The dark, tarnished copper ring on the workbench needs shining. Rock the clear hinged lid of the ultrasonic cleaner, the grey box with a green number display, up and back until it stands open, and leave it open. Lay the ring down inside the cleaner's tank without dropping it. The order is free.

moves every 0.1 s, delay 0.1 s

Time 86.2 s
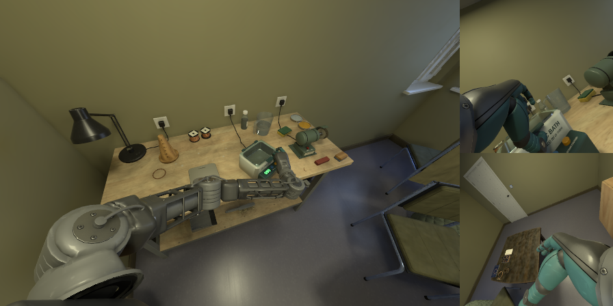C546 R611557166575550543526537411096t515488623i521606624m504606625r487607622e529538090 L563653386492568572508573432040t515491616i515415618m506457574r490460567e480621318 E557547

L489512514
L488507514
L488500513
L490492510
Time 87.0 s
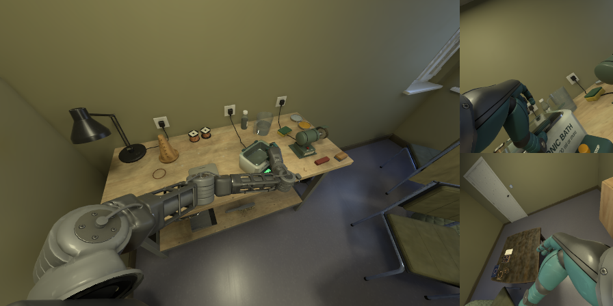C546 R611557166575550543526537411096t515488623i521606624m504606625r487607622e529538090 L556648395491568573508574433040t515491616i515415618m506457574r490460567e473620323 E557547

L490461511501500500500e486488516
L486458515t500500501e484486518
L482458520501500500500e481486519
L478460523501500500500e479487518
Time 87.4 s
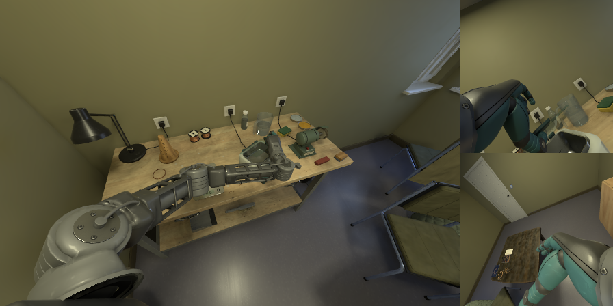C546 R611557167575550543526537411096t515488623i521606624m504606625r487607622e529539090 L550632401491567574508574433041t515492617i515415618m506457574r490460567e466615330 E557547

L474465527502500500500e477487516
L472469529e476487515
L472477530e477488513
L473483529501500500500
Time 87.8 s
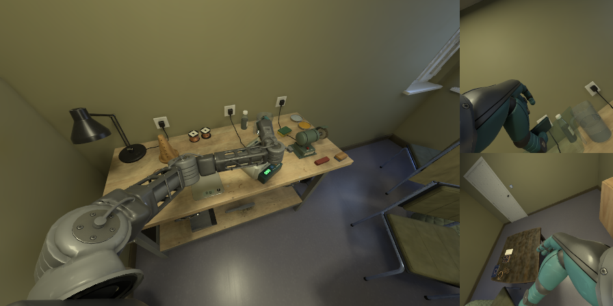C546 R611557167575550543526537411096t515488623i521606624m504606625r487607622e529539090 L539619412491566575508575435041t515492617i515415618m506457574r490460567e457610336 E557547

L476489526
L479495522501500501500
L482498519
L485499516501500500500
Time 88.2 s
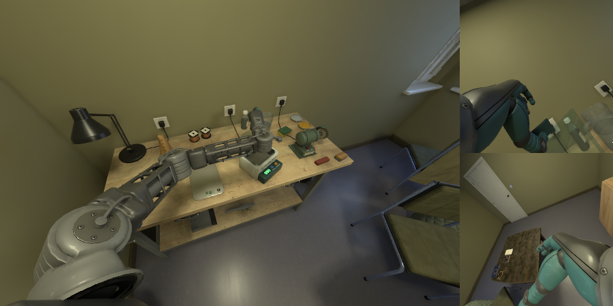C546 R611557166575550543526537411096t515488623i521606624m504606625r487607622e529538090 L530615422491565576507576436041t515492617i515415618m506457574r490460567e450607339 E557547

L491500510
L495500506
hold
L499500501
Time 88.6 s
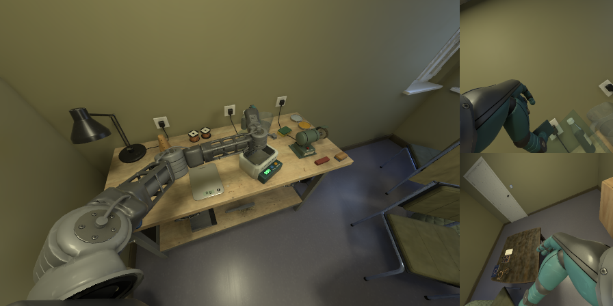C546 R611557166575550543526537411096t515488623i521606624m504606625r487607622e529538090 L527615425491564576507577436041t515492617i515415618m506457574r490460567e448607339 E557547

hold
hold
L502500497t501491491i501511490
L505499494t501488489
L510499488t501490491i501509492
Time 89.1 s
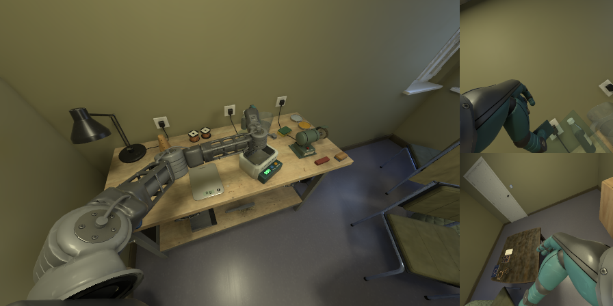C546 R611557166575550543526537411096t515488623i521606624m504606625r487607622e529538090 L528615424491564576507577436027t516483610i516425610m506457574r490460567e448607339 E557547

L513498483t501493496i501507498
L511499479500499499500t501497499e506501499
L505500477500498499500
L490502480499497498500t500499500
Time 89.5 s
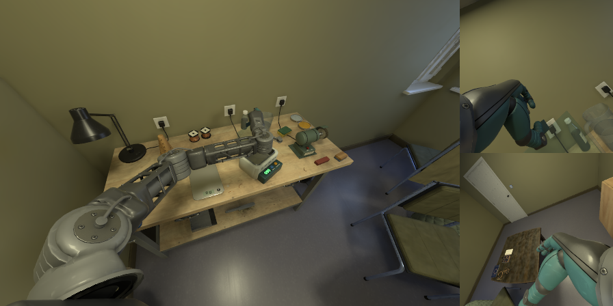C546 R611557166575550543526537411096t515488623i521606624m504606625r487607622e529538090 L532615417491564576509576436018t517477606i517432608m506457574r490460567e450608338 E557547

L476505483498496497500t500497500
L461508488498496497500t500498499i501503499r500500499
L453510491498495496500t500499500i499500500
L448510493498495496500i499499500
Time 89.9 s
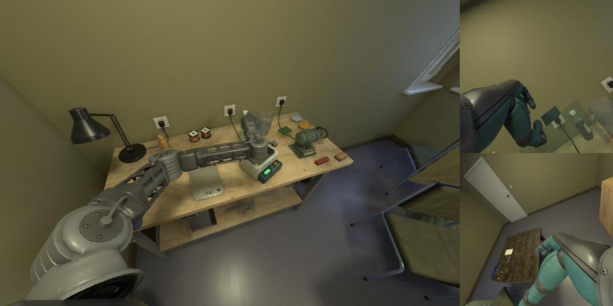C546 R611557167575550543526537411096t515488623i521606624m504606625r487607622e529538090 L518618410490567574516574435015t517475606i518434607m506457574r490460566e437608339 E557547

L446511493498494496500e453485501
L445511493498494496500e453478500
L445511493498494496500e455473499
L446511493498494496500e457466499
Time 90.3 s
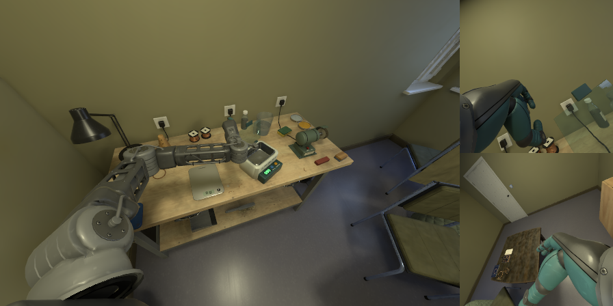C546 R611557167575550543526537411096t515488623i521606624m504606625r487607622e529538090 L495622407488569571526571435016t517475606i517432607m506457574r490460566e418600339 E557547

L445511493498494496500
L446510493497494495500
L446510493497494496500
L447512493497494496500
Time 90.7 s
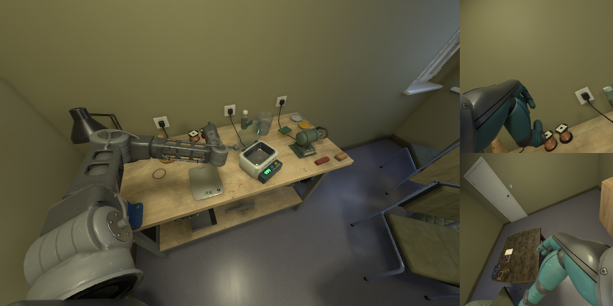C546 R611557166575550543526537411096t515488623i521606624m504606625r487607622e529538090 L473626404487572568536568435016t517475606i517432607m506457574r490460566e404577338 E557547

L447514493496494496500
L448517494494494496500
L449519494492494496500
L450523494490494496500
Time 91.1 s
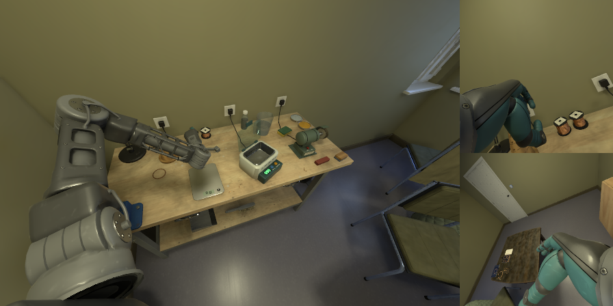C546 R611557166575550543526537411096t515488623i521606624m504606625r487607622e529538090 L451633401487577562544560434016t517475606i517432607m506457574r490460566e403553336 E557547

L451526495488494497500
L453529495487495497500
L454529495487495497500
L454529495487495497500
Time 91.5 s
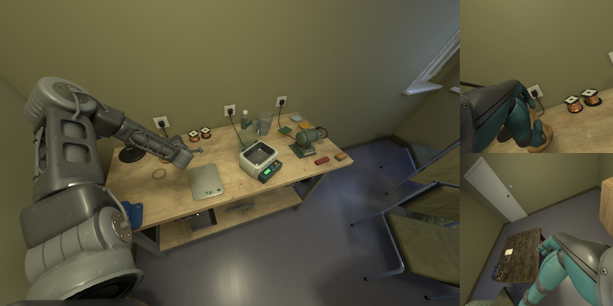C546 R611557166575550543526537411096t515488623i521606624m504606625r487607622e529538090 L431645398487587547552546428016t517475606i517432607m506457574r490460566e402544332 E557547

L454529495487495497500
L453530496487495497500
L454530495487495497500
L455530495487495497500
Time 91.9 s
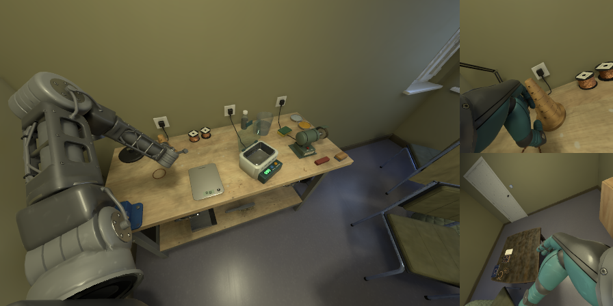C546 R611557166575550543526537411096t515488623i521606624m504606625r487607622e529538090 L412658396488595529559530425016t517475606i517432607m506457574r490460566e401542331 E557547

L457530496488495497500
L460531496489496497500
L465531497490496496500
L472530498491497496500
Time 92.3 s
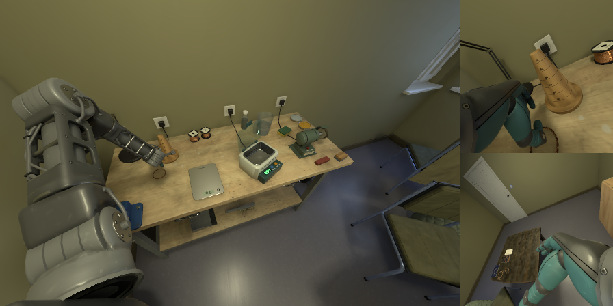C546 R611557166575550543526537411096t515488623i521606624m504606625r487607622e529538090 L395671393492599512565515425016t517475606i517432607m506457574r490460566e400546332 E557547

L477529498492498496500
L483525498494498496500
L488520499496498497500
L492514500497499498500
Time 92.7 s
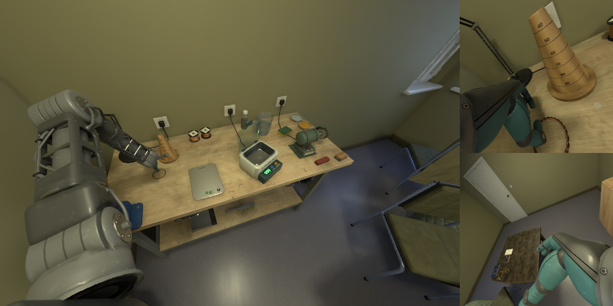C546 R611557166575550543526537411096t515488623i521606624m504606625r487607622e529538090 L387682393498600503568504427016t517475606i517432607m506457574r490460566e400553334 E557547

L495509499
L497504500499500500500
hold
hold
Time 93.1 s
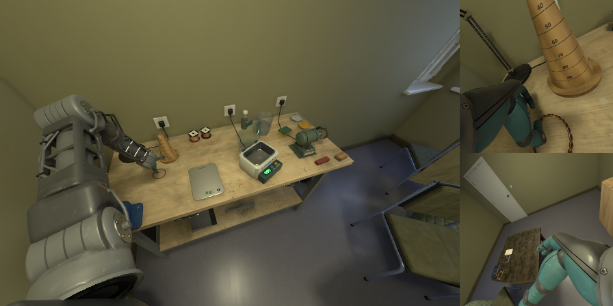C546 R611557166575550543526537411096t515488623i521606624m504606625r487607622e529538090 L386684392498600501568502427016t517475606i517432607m506457574r490460566e399556334 E557547

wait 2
L501502500
L502504501
L503505501500500499500
L502505502
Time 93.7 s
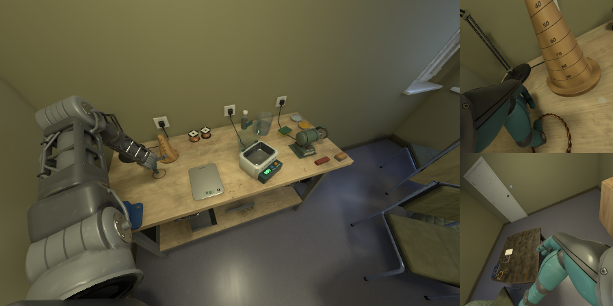C546 R611557166575550543526537411096t515488623i521606624m504606625r487607622e529538090 L386685392498600501568502427016t517475606i517432607m506457574r490460566e399556335 E557547

L502505501
L501506500
L501506500
L500506500
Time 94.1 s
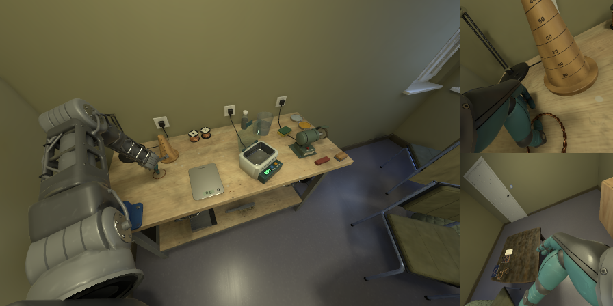C546 R611557166575550543526537411096t515488623i521606624m504606625r487607622e529538090 L387688393499600501568501427016t517475606i517432607m506457574r490460566e399559335 E557547

L500506501
L500506500
L500500500
Li500499501
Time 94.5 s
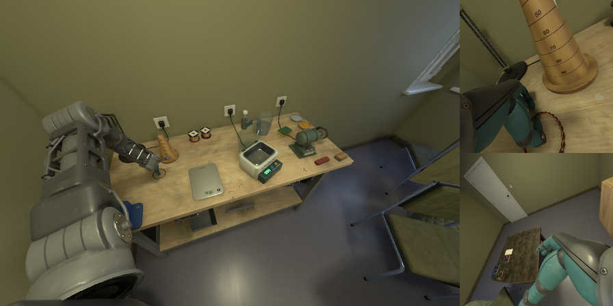C546 R611557167575550543526537411096t515488623i521606624m504606625r487607622e529538090 L387689393499600501568501427015t517475606i517432607m506457574r490460566e399560335 E557547

L500500499
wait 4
L500501500
L500502500t501498500i500502500
Lt500495500i500505500
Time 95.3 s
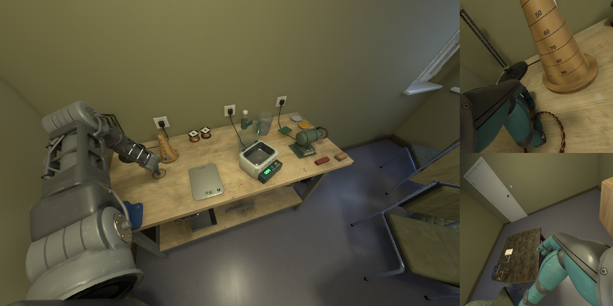C546 R611557166575550543526537411096t515488623i521606624m504606625r487607622e529538090 L387689393499600501568501427015t517474606i517432607m506457574r490460566e399560335 E557547

hold
Lt500497500i500504500
Li500504500
L500502499t501498501i501504501
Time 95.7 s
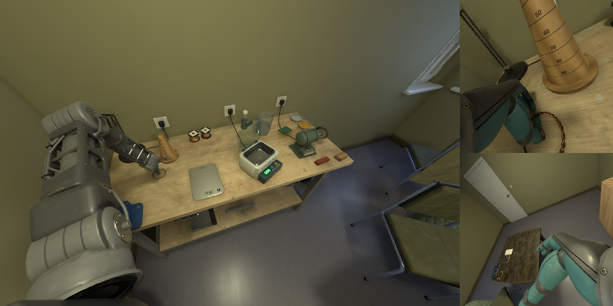C546 R611557166575550543526537411096t515488623i521606624m504606625r487607622e529538090 L387689393499600501568501427008t517470606i518438607m506457574r490460566e399560335 E557547

Lt500497501i500504501
Lt500496500i500504500
Li500505500
Lt500497500i500505500
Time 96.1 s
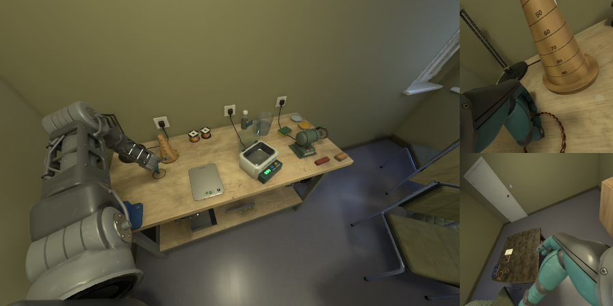C546 R611557166575550543526537411096t515488623i521606624m504606625r487607622e529538090 L387689393499600501568502427002t517466606i518442607m506457574r490460566e399560335 E557547

Lt500497500
L501503498500500500500t500497500i500504500
Lt500497500i500504500
Lt500499500
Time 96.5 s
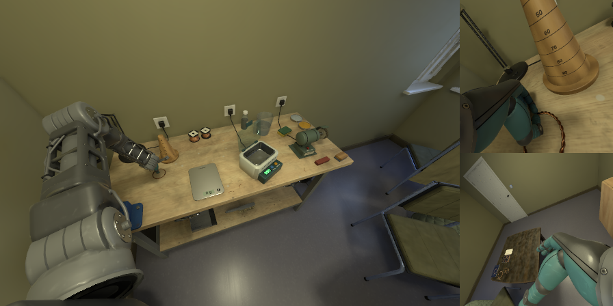C546 R611557167575550543526537411096t515488623i521606624m504606625r487607622e529538090 L387689393499600502568502427000t517463606i519446607m506457574r490460566e399560335 E557547

L502502498t501498498i501503498
Lm500500499r500500498
Lt501496498i501504498m500500498
Lt500496499i500503499m500500498r500500498
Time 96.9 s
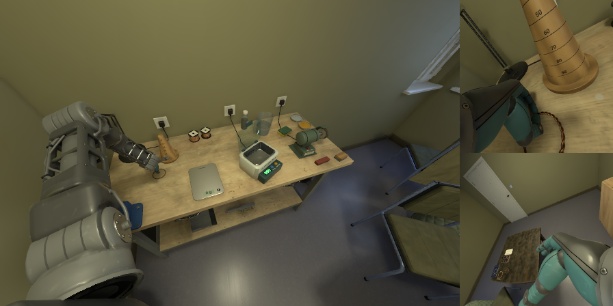C546 R611557167575550543526537411096t515488623i521606624m504606625r487607622e529538090 L387689393499600501568502427000t518463606i520447607m507457572r490460564e399560335 E557547

Lm500500498
L500502499t500495498i500504498m500500498r500499498
hold
L500502499t501494497i501505498m500500498
hold
Lt501493497i501506497r500500499
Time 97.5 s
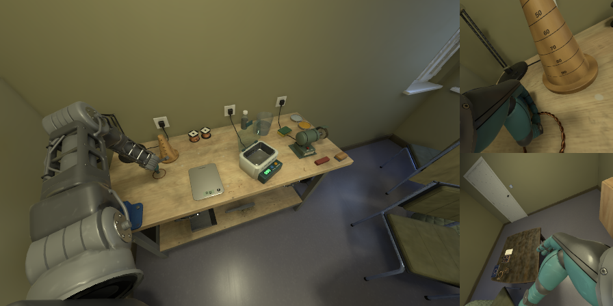C546 R611557167575550543526537411096t515488623i521606624m504606625r487607622e529538090 L387689393499600502568502427000t518463606i519447607m507457569r490459562e399560335 E557547

Lt501492496i501507496m500499499
hold
Lt501491495i502508496m500500499r500500499
hold
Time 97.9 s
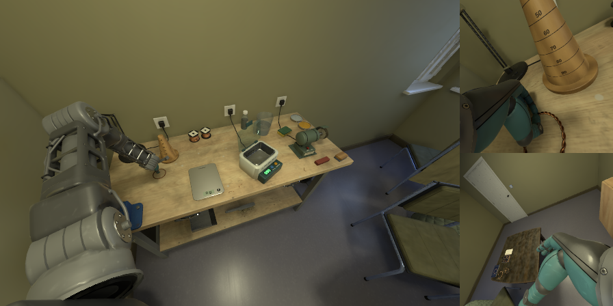C546 R611557167575550543526537411096t515488623i521606624m504606625r487607622e529538090 L387689393499600502568502427000t518463606i519448607m507456568r490459561e399560335 E557547

Lt501490495i501509495m500500498r500499498
Lt501489494
hold
hold
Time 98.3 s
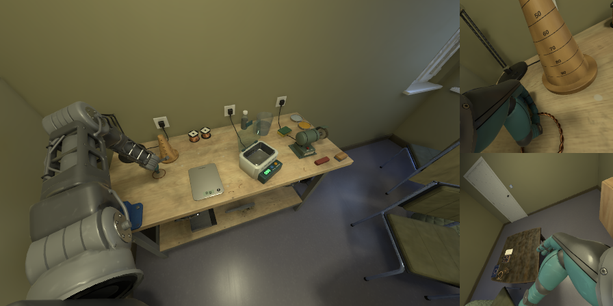C546 R611557167575550543526537411096t515488623i521606624m504606625r487607622e529538090 L387689393499600502568502427000t517463606i519448607m507456566r490458559e399560335 E557547

L500500499t502488494i502510494m500500499r500500499
L500499498t503487493
L501494499i503511493
L503486500501500500500t503487492i503512491
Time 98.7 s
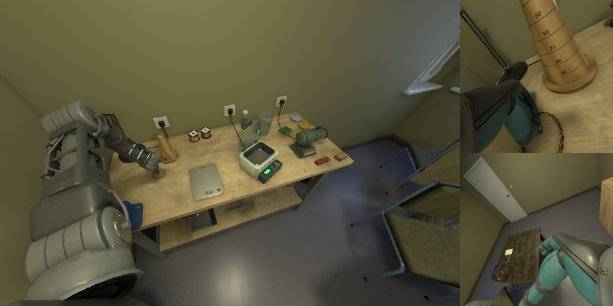C546 R611557166575550543526537411096t515488623i521606624m504606625r487607622e529538090 L388688393499600501568502427000t517462606i519448608m507456565r490458558e399559335 E557547

L508476501503500501500
L513469501504501502500t503485491i503513490m500499499r500500499
L522465501507503503500
L530465501509505504500
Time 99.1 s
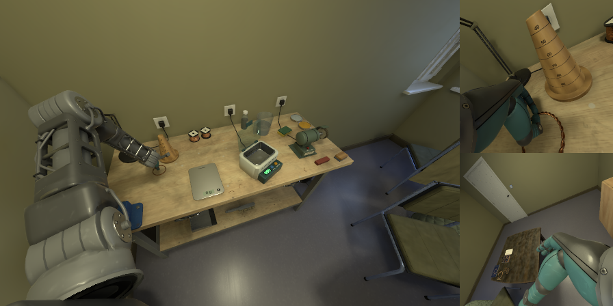C546 R611557167575550543526537411096t515488623i521606624m504606625r487607622e529538090 L393676393496600508567508426000t517462606i519448608m507455565r490458557e400550333 E557547

L538468500511508505500t503484490i503514489m500500499r500499499
L542471501512510505500
L545473501514511505500
L546475501514511505500
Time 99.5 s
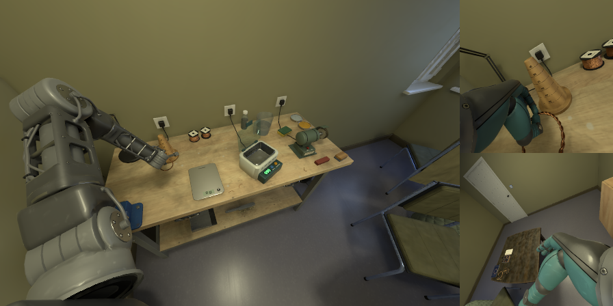C546 R611557166575550543526537411096t515488623i521606624m504606625r487607622e529538090 L407665394492597523557523421000t517462606i519448608m507455564r490457556e399545331 E557547

L546476501514511505500
L546476501515512506500
L546476501515512506500
L546476501514512505500
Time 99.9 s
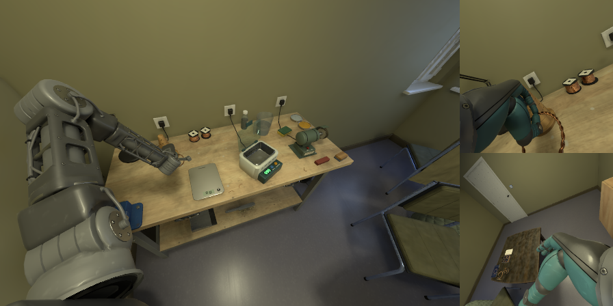C546 R611557166575550543526537411096t515488623i521606624m504606625r487607622e529538090 L429653395489588547539547421000t517462606i519448608m507455564r490457556e399547332 E557547

L546477501514512505500
L546478501513512505500e504515507
L548481501511513505500e504516507
L549482503509514505500e503516506
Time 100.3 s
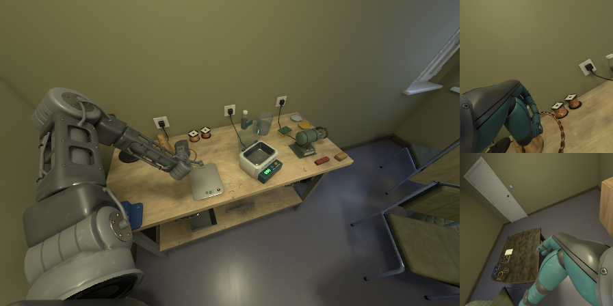C546 R611557166575550543526537411096t515488623i521606624m504606625r487607622e529538090 L449643396493577563521563425000t517462606i519448608m507455564r490457556e400553334 E557547

L551485503506515505500
L552487503503516505500
L553490504501517505500
L552491504499517504500
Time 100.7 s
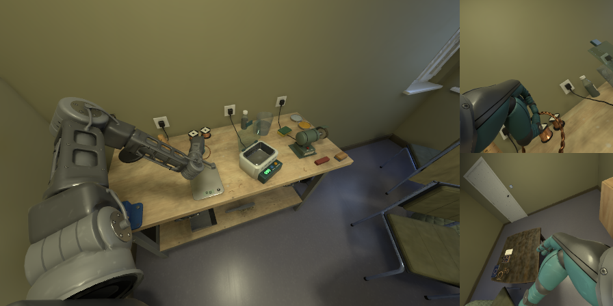C546 R611557166575550543526537411096t515488623i521606624m504606625r487607622e529538090 L468638398501573568502568427000t517462606i519448608m507455564r490457556e401558336 E557547

L551494504497516504500
L549497504494515505500
L547500505491514506500
L545502505489514506500
